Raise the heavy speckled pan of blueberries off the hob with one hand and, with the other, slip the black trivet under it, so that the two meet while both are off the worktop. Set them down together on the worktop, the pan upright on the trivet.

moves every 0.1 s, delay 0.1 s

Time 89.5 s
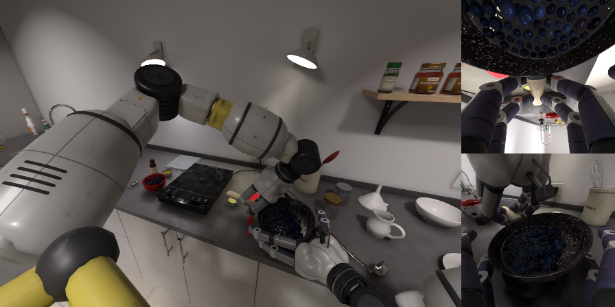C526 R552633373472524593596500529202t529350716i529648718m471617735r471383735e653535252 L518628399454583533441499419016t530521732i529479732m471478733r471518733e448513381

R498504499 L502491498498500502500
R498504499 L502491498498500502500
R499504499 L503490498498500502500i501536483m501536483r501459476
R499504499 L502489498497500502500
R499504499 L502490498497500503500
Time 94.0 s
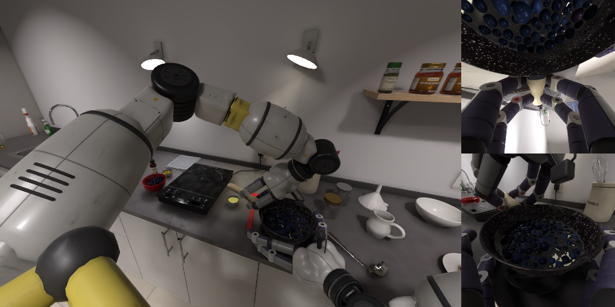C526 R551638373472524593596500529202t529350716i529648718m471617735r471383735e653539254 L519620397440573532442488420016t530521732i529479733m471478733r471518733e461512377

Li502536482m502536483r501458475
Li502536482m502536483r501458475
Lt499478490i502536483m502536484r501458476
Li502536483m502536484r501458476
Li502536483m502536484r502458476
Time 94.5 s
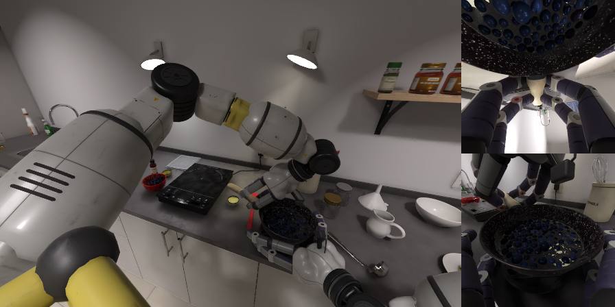C526 R551638373472524593596500529202t529350716i529648718m471617735r471383735e653539254 L519620397440573532442488420016t530521732i529479733m471478733r471518733e461512377

Li502536482m502536483r502458475
Li502536482m502536483r502458475
Li502536483m502536484r502458476
Li502536483m502536484r502458476
Li502536483m502536484r502458476
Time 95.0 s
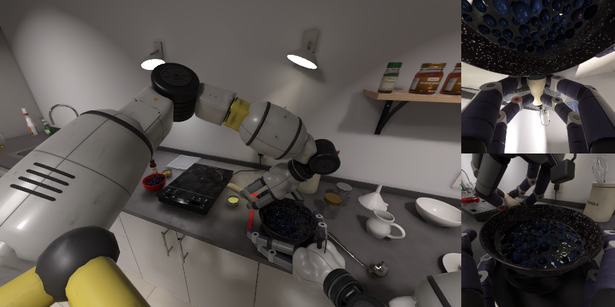C526 R551638373472524593596500529202t529350716i529648718m471617735r471383735e653539254 L519620397440573532442488420016t530521732i529479733m471478733r471518733e461512377

Li502536482m502536483r502458475
Li502536482m502536483r502458475
Li502536482m502536483r502458475
Li502536483m502536484r502458476
Li502536483m502536484r502458476
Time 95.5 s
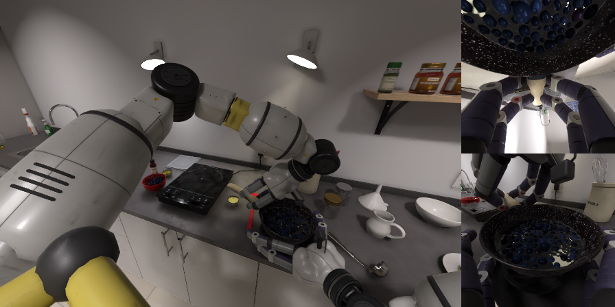C526 R551638373472524593596500529202t529350716i529648718m471617735r471383735e653539254 L519620397440573532442488420016t530521732i529479733m471478733r471518733e461512377

Li502536482m502536483r502458475
Li502536482m502536483r502458475
Rm500499499r500503500 Li502536482m502536483r502458475
Rm500482506r500518506 Li502536483m502536484r502458476
Rr500518505 Li502536483m502536484r502458476
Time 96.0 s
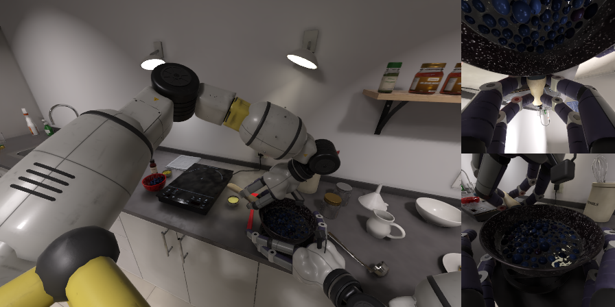C526 R551638373472524593596500529202t529350716i529648718m471616735r471385735e653539254 L519620397440573532442488420016t530521732i529479733m471478733r471518733e461512377

Rm500482505r500518505 Li502536482m502536483r502458475
Rm500482504r500518504 Li502536482m502536483r502458475
Rm500481503r500518503 Li502536482m502536483r502458475
Rr500518503 Li502536483m502536484r502458476
Li502536483m502536484r502458476
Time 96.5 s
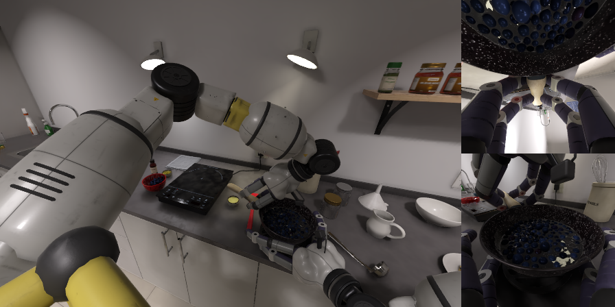C526 R551638373472524593596500529202t529350716i529648718m471600740r471400739e653539254 L519620397440573532442488420016t530521732i529479733m471478733r471518733e461512377

Li502536482m502536483r502458475
Li502536482m502536483r502458475
Li502536482m502536483r502458475
Li502536483m502536484r502458476
Li502536483m502536484r502458476
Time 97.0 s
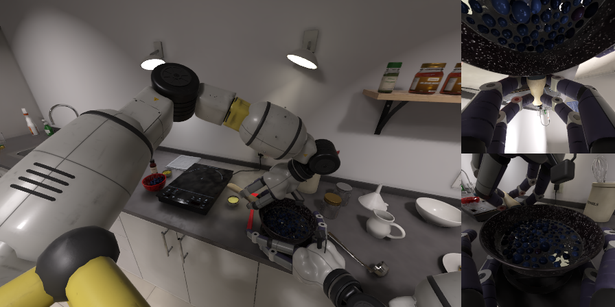C526 R551638373472524593596500529202t529350716i529648718m471600740r471401739e653539254 L519620397440573532442488420016t530521732i529479733m471478733r471518733e461512377

Li502536482m502536483r502458475
Li502536482m502536483r502458475
Li502536482m502536483r502458475
R500498500 L501496500i502536483m502536484r502458475
R500495500 L501494500i502536483m502536484r502458475
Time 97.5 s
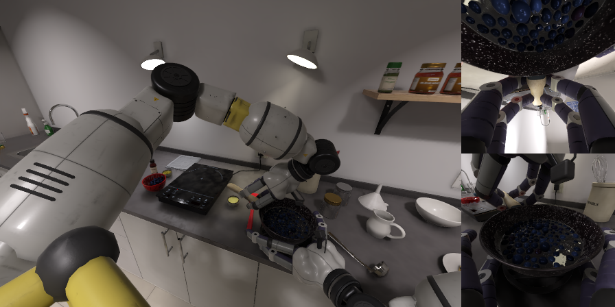C526 R551638373472524593596500529202t529350716i529648718m471600740r471401739e653539254 L519620397440573532442488420016t530521732i529479733m471478733r471518733e461512377

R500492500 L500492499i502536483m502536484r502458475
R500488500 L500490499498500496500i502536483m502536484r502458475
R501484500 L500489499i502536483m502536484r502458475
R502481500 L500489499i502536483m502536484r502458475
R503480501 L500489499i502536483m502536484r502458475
